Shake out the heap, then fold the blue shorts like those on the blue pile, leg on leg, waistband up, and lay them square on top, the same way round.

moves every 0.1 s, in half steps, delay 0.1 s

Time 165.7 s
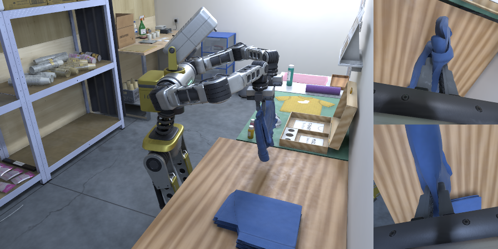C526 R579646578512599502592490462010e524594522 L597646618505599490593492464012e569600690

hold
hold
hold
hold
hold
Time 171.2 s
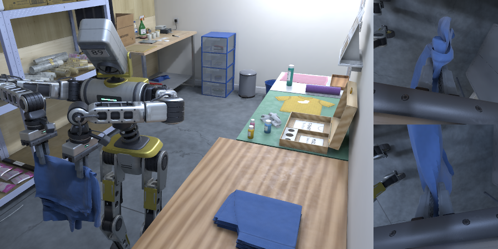C526 R368646488502599488456490411010e316595546 L407646467489599496458492409011e481601491

R504496501 L506498502 B505500496
B500500504
B501500511
R500500500 L500498500 B504500517
B506500523
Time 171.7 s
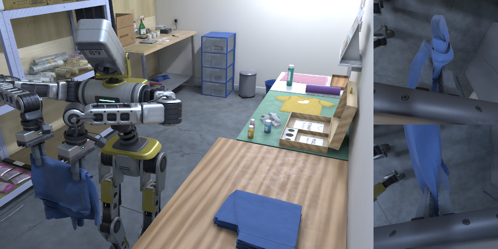C526 R370646485502599487458489410010e317595542 L409646465489599495460491409011e483601491

B507501528
R502498501 L502498501 B509501534
B510500540
L503500499 B511500546
B511501551
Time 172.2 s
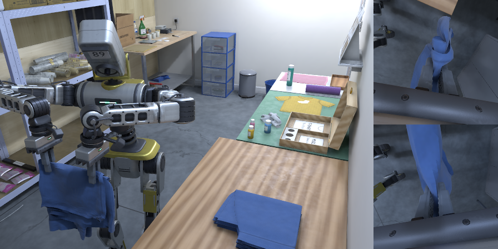C526 R384646474504599488471490405010e324595523 L426646460490599494473491404011e496601496

B513501556
B514501560
R500500500500498500500 B515501565
L500500500500498500500 B515501569
B516501572
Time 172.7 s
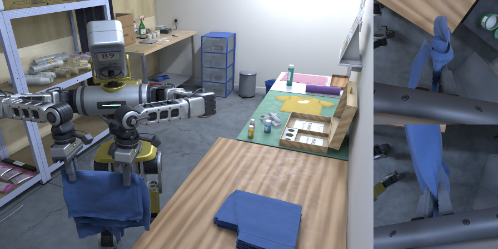C526 R415646460507599490498490401010e341595494 L459646457492599491500491400011e515601509

B517501574
B518501577
B518501579
R502498501 B518501581
L501498503 B519502582
